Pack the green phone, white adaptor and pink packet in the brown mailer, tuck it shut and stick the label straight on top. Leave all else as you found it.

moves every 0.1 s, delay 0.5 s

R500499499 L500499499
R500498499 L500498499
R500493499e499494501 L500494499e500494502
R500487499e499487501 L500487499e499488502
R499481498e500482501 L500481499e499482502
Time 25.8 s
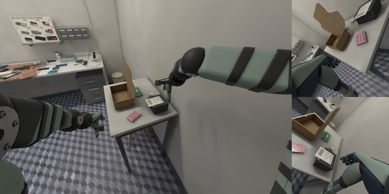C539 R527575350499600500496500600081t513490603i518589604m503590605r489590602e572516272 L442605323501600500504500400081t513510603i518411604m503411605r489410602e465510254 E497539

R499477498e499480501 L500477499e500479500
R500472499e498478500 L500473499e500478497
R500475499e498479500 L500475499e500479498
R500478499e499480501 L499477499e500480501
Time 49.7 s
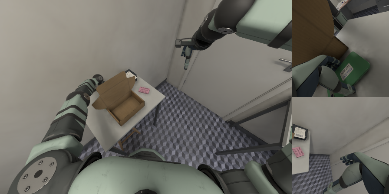C556 R544568348499600500511500599081t513490603i518589604m503590605r489590602e578510265 L431666353501600499430501572066t513500605i518423606m504421605r489422602e422593308 E506556

L498477500
L497473501
L497473501i499512500r501503500
L499480501
hold
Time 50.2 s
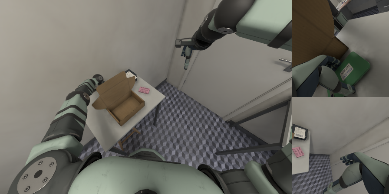C556 R544569348499600500511500599081t513490603i518589604m503590605r489590602e578510265 L431666352501600499430501572065t513500605i518423605m504422605r489422602e422592308 E506556

L501497498
hold
hold
hold
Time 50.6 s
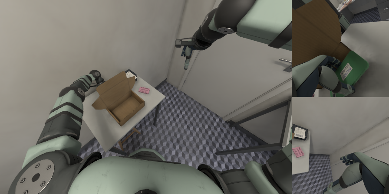C556 R544568348500600500511500599081t513490603i518589604m503590605r489590602e578510264 L429656354501600499430502572065t512500605i518422605m504421605r489424602e420585309 E506556

Le501493502
Le501486503
Le502483503
Le502487501
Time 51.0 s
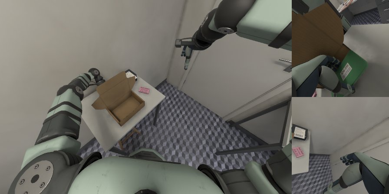C556 R544568348500600500511500599081t513490603i518589604m503590605r489590602e578510264 L429654354501600498430502572065t512500605i518422605m504421605r490426602e419584309 E506556

L495496494501497500500e496483501
L484494487501491500500
L473490479501486501500
L466488474501483501500
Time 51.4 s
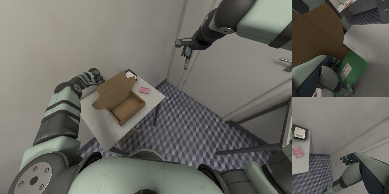C556 R544568348500600500511500599081t513490603i518589604m503590605r489590602e578510264 L429654354501600498430502572065t512500605i518422605m504421605r490426602e419580310 E506556

L462485472501481500500
L462485471500481500500
L465487471500481500500
L468487469501481500500
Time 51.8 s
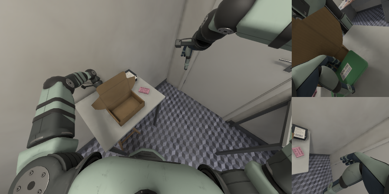C556 R544569348499600500511500599081t513490603i518589604m503590605r489590602e578510264 L424653351501600499424501565065t512500605i518422605m503421605r490426602e416572309 E506556

L474488465501481500500
L483489459501481501500
L496492454500481501500
L509494449501482500500t502482500i500513501m500504500r499501500
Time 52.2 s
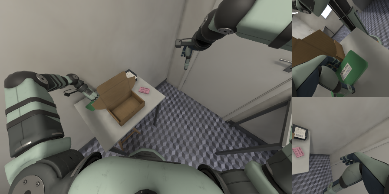C556 R544569348500600500511500599081t513490603i518589604m503590605r489590602e578510265 L408648340501600501409500542065t512500605i518422605m503421605r490426602e405558301 E506556

L521496448501485500500e503470482
L528498449501487500500
L534499453500487500500
L540498457501486500500
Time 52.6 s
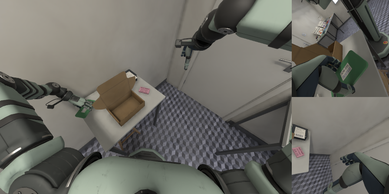C556 R545569348500600500511500599081t513490603i518589604m503590605r489590602e578510265 L398644324500600502401500514065t512500605i518422605m503421605r490426602e397547290 E506556

L546496469501485501500
L551494486501484501500
L553493503501484500500
L550491519501485500500
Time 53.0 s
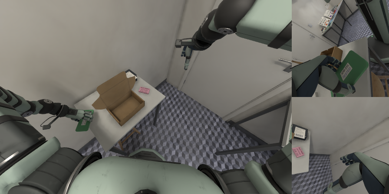C556 R544569348500600500511500599081t513490603i518589604m503590605r489590602e578511265 L406643303499600504400500491065t513500605i518422606m503421605r489426602e397534283 E506556

L547491529501485501500
L545491533501486501500
L543491533501485500500
L540491533502483501500t500482500i499513500
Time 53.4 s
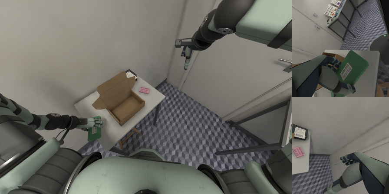C556 R544569348500600500511500599081t513490603i518589604m503590605r489590602e578511265 L426642294497600505405499468065t513500605i518422606m504421605r489426602e401527281 E506556

L535493530502481501500
L527495524501480500500e544494512
L519497519501480500500e539496507
L511499514502480500500e540497505
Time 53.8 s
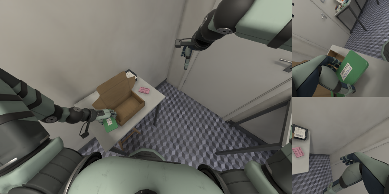C556 R544569348500600500511500599081t513490603i518589604m503590605r489590602e578511265 L446639306495600506414499448065t513500605i518422606m504421605r489426602e410525287 E506556

L505500510501480500500
L503500508500481500500
L502501508501481501500
L502501507501480501500
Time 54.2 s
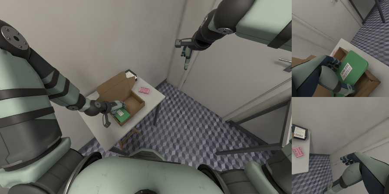C556 R544569348499600500511500599081t513490603i518589604m503590605r489590602e577510265 L458637317493600505429499429065t513500605i518422606m503421605r489426602e429521294 E506556

L502501507501480500500e548505494
L502501507501480500500e534505495
L501502507500480500500e521506497
L501501508500480500500t499482500r501500500e512506499
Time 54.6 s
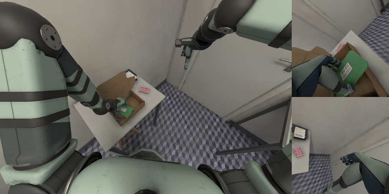C556 R544568348500600500511500599081t513490603i518589604m503590605r489590602e578510265 L462637322492600503453499412065t513500605i518422606m503421605r489426602e447519295 E506556

L501501508501480500500e507507503
L501501507501480501500e502508506
L502502507500480501500e498509509
L502502507500480500500e494510511
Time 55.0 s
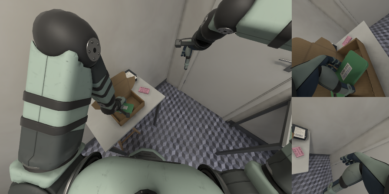C556 R544569348499600500511500599081t513490603i518589604m503590605r489590602e577510265 L463638325490600501480499402065t513500605i518422606m503421605r489426602e466521293 E506556

L501501507501481500500e497510509
L501501507501480501500e501511508
L501501507500481501500e499512509
L501502507500481500500t502482500r500501501e499512509
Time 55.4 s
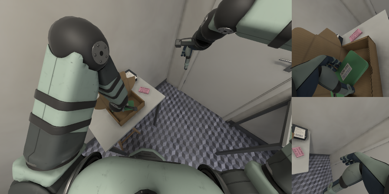C556 R544569348499600500511500599081t513490603i518589604m503590605r489590602e577510265 L464639329490599498513499401065t512499605i518422606m503421605r490426602e470523293 E506556

L501507507501481500500e504516509
L501515507501481501500
L500527507500486501500e504533518
L498539505500493500500r499499500e497542523
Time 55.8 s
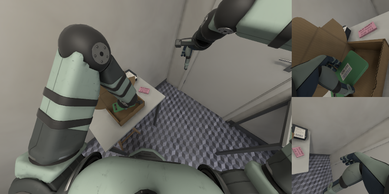C556 R544569348499600500511500599081t513490603i518589604m503590605r489590602e577510265 L465640332491599495541500409065t511499605i518422606m503421605r490426602e469527297 E506556

L496540502
L497531500
L499521499t501483500r500502499
L500517499
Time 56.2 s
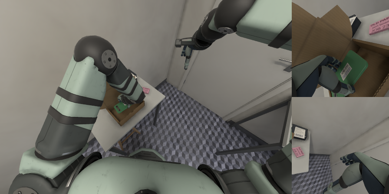C556 R544568348499600500511500599081t513490603i518589604m503590605r489590602e577510265 L465645336492599493565500424065t512500605i518422606m503421605r490426603e470534301 E506556

L500513499e497516505
hold
hold
hold
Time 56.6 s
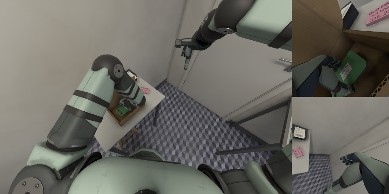C556 R544569348499600500511500599081t513490603i518589604m503590605r489590602e578510264 L465661337492599493568500426065t512500605i518422606m503421605r489426603e470549308 E506556

hold
hold
hold
L499500499
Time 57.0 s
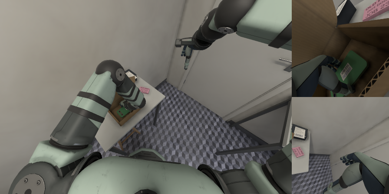C556 R544568348499600500511500599081t513490603i518589604m503590605r489590602e577510265 L464665337492599493567500426065t513500605i518422606m503421605r489427602e470555310 E506556

L498500500
hold
hold
hold
Lt500491501i500506501m500502500r500501500
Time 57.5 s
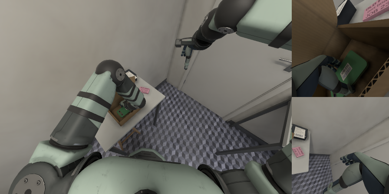C556 R544568348499600500511500599081t513490603i518589604m503590605r489590602e577510265 L464665337492599493567500426065t513500605i518422606m503421605r489427602e470555310 E506556

Lt500501500i500501500m500501500r500501500
Li500499500m500499500r500499500
hold
Lt500500501i500499500m500498500r500498500
Lt500501500i500499500m500498500r500498500
Lt500504500i500495500m500495500r500494500
Lt500504499i500495500m500495500r500491500
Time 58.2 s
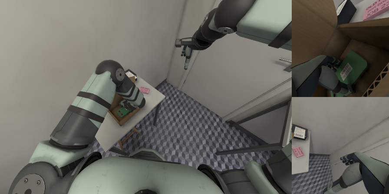C556 R544568348499600500511500599081t513490603i518589604m503590605r489590602e577510265 L464665337492599493567500426067t513501605i518422606m503421605r489427602e470555310 E506556

Li500496500r500490500
hold
hold
hold
L500495498
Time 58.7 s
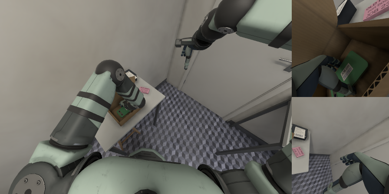C556 R544568348499600500511500599081t513490603i518589604m503590605r489590602e577510265 L464665337492599493567500426071t513503605i518420606m503419605r489425602e470555310 E506556

L500486498
L500477499
L500470498
L505464499500501500500
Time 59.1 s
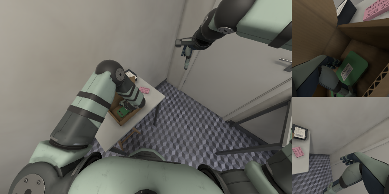C556 R544568348499600500511500599081t513490603i518589604m503590605r489590602e577510265 L464665337492599493567500426079t513506604i518414605m503415605r489414602e470555310 E506556

L511458503500504499500
L518464509500509499500
L525478516500514499500
L531490520500517499500
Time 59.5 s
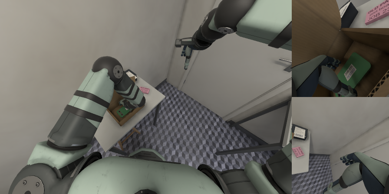C556 R544568348499600500511500599081t513490603i518589604m503590605r489590602e577510265 L464660337492599493567500426079t513507604i518415605m503415605r489414602e469550309 E506556

L532494523501518498500
L531495523501518498500
L529496522501518498500
L527498522500518498500
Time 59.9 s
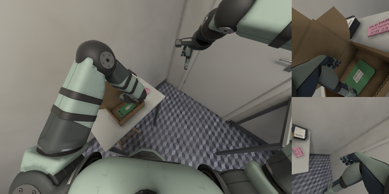C556 R544568348499600500511500599081t513490603i518589604m503590605r489590602e577510265 L469644339493600494562500422079t513507604i518415605m503415605r489414602e468536304 E506556

L524500524500518498500
L520504526501518497500
L516508527501518497500
L510511528501517498500
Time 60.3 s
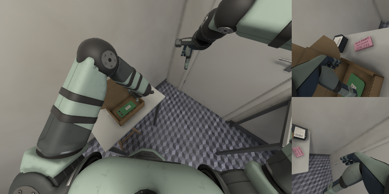C556 R544568348499600500511500599081t513490603i518589604m503590605r489590602e577510265 L482641348493600496540499408079t513507604i518415605m503415605r489414602e470535302 E506556

L506514530501518498500
L502517530501518497500
L499520531500517497500
L498519528500516498500
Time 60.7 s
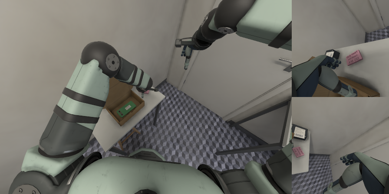C556 R544568348499600500511500599081t513490603i518589604m503590605r489590602e577510265 L494641359495600499513499401079t513507604i518415605m503415605r489414602e470538304 E506556

L499515523501513499500
L499509514501508499500
L499504505
hold
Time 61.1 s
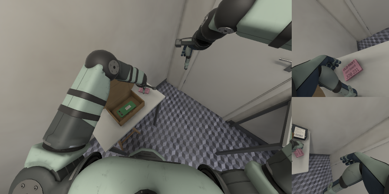C556 R544568348499600500511500599081t513490603i518589604m503590605r489590602e577510265 L498647372498600501487500401079t513507604i518415605m503415605r489414602e467547309 E506556

hold
L502509499500501500500t500495501i500501500m500503500r501504500
L504518500i500503500m500504500r501505500
L504520499500501500500i500503500m500504500
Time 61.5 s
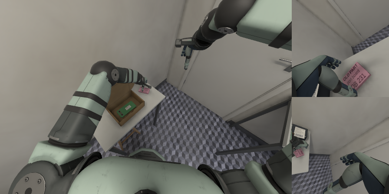C556 R544568348499600500511500599081t513490603i518589604m503590605r489590602e577510264 L498653382499600501469501405079t513507604i518415605m503415605r489414602e464558312 E506556

L502517499i500499500m500499500r500502500
L500516498t500493501i500502501m500501500
L500514498t499500500i500503500
L500508499t500496500m500502500
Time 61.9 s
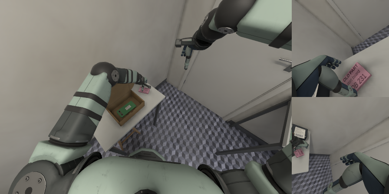C556 R544568348499600500511500599081t513490603i518589604m503590605r489590602e577510264 L498654383500600501468501405079t513506604i518415606m503415605r489414602e464560313 E506556

Lt500491501i500504501m500503500
Lt500484500i500507501m500505500
Lt500488500i500506500
Lt500493500m500502500
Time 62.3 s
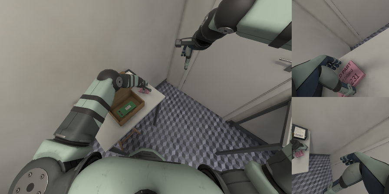C556 R544568348499600500511500599081t513490603i518589604m503590605r489590602e577510264 L499663383500600501467501406072t513502605i518416606m503418605r490419602e465568313 E506556

L499499499t500501499i500500499m500501500r500508500
L499488498t500508499i500496499m500499500r500509500
L499479498500499499500
L499486496501497499500t500509500i500496500m500496500r500494500
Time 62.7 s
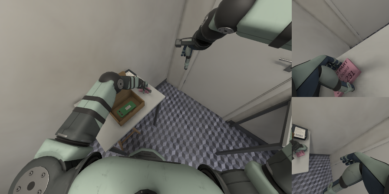C556 R544568348499600500511500599081t513490603i518589604m503590605r489590602e577510265 L499666383500600501467501406059t513494606i518423607m503422605r490419602e465570313 E506556

L499502494500497500500t500505500i500499500m500497500r500493500
L499512496500498500500t500504500i500499500m500497500r500494500
L499515498i500499500
L499511499
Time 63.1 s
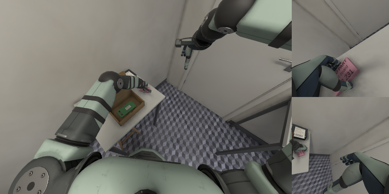C556 R544568348499600500511500599081t513490603i518589604m503590605r489590602e577510264 L499664383500600501467501406056t513492605i518424606m504424605r490425602e465568313 E506556

hold
hold
Lt500495501i500503500m500502500r500504500
Lt501488501i499507501m500504500r500505500
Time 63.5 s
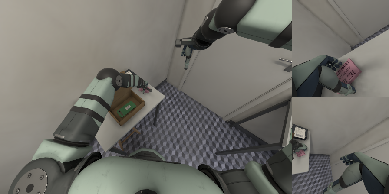C556 R544568348499600500511500599081t513490603i518589604m503590605r489590602e577510265 L499663382501600501470501405068t512501605i518421606m503420605r490420602e465566313 E506556

Lt501483501i499509501m500506500
Lt501484500i500508500m500505500r500503500
Lt501487499i500506500m500504500r500503500
Lt500489499i500505500m500504500r500503500
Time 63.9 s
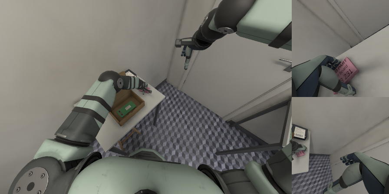C556 R544568348499600500511500599081t513490603i518589604m503590605r489590602e577510264 L499666382501600501470502405070t512502605i518419606m504420605r490420602e465569313 E506556

Lt500489498i500508499m500505499r500504500
Lt500488498i500509499r500503500
L499499499t500486498i500509499m500505500
L499490499t501483498i500510499m500506500
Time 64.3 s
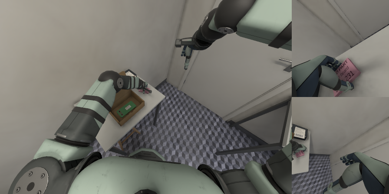C556 R544568348499600500511500599081t513490603i518589604m503590605r489590602e577510265 L499666382501600501470501405053t513492606i517427606m504425605r490425602e465568313 E506556

L500479499m500507500r500502500
L500471499
L500471498
L499481498
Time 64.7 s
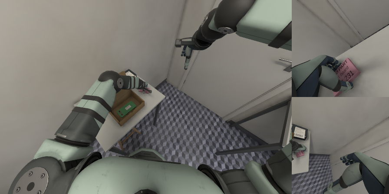C556 R544568348499600500511500599081t513490603i518589604m503590605r489590602e577510265 L499666382501600501470501405051t513491605i518429606m504428605r490427602e465569313 E506556

hold
hold
hold
L499491487500502500500
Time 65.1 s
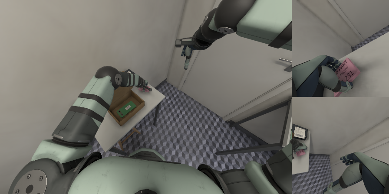C556 R544568348499600500511500599081t513490603i518589604m503590605r489590602e577510264 L499659382501600501470502405050t513491605i518430605m504429605r490428602e465562312 E506556

L499482474500505500500
L497475464500508500500
L494474457500509500500
L486477455499510500500e481464489
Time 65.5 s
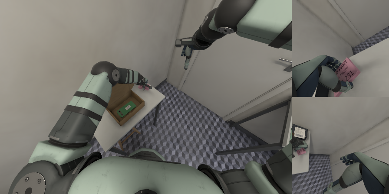C556 R544568348499600500511500599081t513490603i518589604m503590605r489590602e577510265 L499654382501600501470501405050t513491605i518430605m504429605r490428602e464558312 E506556

L478483456499511501500e475469489
L470489458499511500500e471476491
L464495461499511500500
L461499463499511500500t499483498m500506499
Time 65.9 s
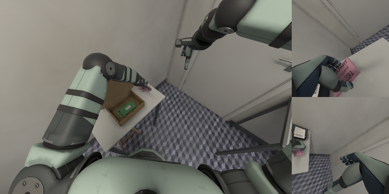C556 R544568348499600500511500599081t513490603i518589604m503590605r489590602e577510264 L499649375501600501465501406050t513491605i518430605m504429605r490428602e462547309 E506556

L459502465499510500500
L458503466499510500500
L458505467499510500500
L461512470499509500500
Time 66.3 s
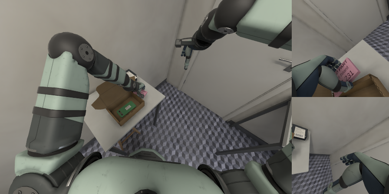C556 R544568348499600500511500599081t513490603i518589604m503590605r489590602e577510265 L490641354500600501450501414050t513491605i518430605m504429605r490428602e452532305 E506556

L466521474499508500500
L477531484499505500500
L489536495
L497532500
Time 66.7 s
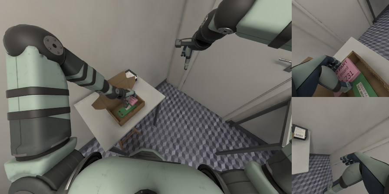C556 R544569348499600500511500599081t513490603i518589604m503590605r489590602e578510265 L475641341500600501439501421050t513491605i518430605m504429605r490428602e436529302 E506556

L500523500
L500517499
L500515499
L500509499
